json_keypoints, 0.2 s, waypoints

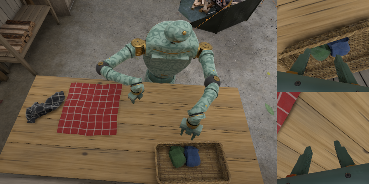R 502 -228 910, 1 -1 -100, -77 64 -1, 50. L 740 96 952, 29 2 -96, 43 89 15, 54. Base. Camera 978 -192 1900, -48 -2 -88, -6 100 1
{"right": {"points": [501.0, -226.7, 1030.0, 528.5, -249.9, 910.3, 474.6, -205.5, 909.6]}, "left": {"points": [705.6, 92.6, 1067.1, 756.2, 128.6, 957.9, 724.5, 62.4, 946.6]}, "base": [0.0, 0.0, 0.000]}

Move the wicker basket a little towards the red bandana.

{"right": {"points": [500.8, -226.6, 1030.0, 528.4, -249.7, 910.3, 474.5, -205.4, 909.7]}, "left": {"points": [705.5, 90.1, 1060.9, 761.6, 123.6, 953.6, 721.2, 63.3, 939.2]}, "base": [-0.1, 0.0, 0.000]}
